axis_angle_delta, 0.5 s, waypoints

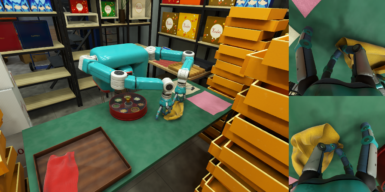R 529 46 19, 2 0 -100, -99 -13 -2, 0, tips 0 -8 121, 75 0 122, 0 3 118, -75 0 122. L 474 238 23, 0 1 -100, 99 17 0, 0, tips 0 18 121, 76 0 122, 0 7 117, -79 0 121. Base. Camera 1097 -560 648, -68 52 -52, 59 81 4

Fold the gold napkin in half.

right position: 0.6 0.4 4.7; rotation: 0.07 -0.99 -0.14 3.4; thumb: 0.0 2.3 -1.6; index: 0.0 0.0 0.0; middle: 0.0 -2.6 -2.3; ring: 0.0 0.0 0.0
left position: 1.2 0.5 4.8; rotation: -0.11 -0.51 -0.86 1.2; thumb: 0.0 -2.2 -1.4; index: 0.0 0.0 0.0; middle: 0.0 2.3 -2.3; ring: 0.0 0.0 0.0
base: 0.0 0.0 0.0
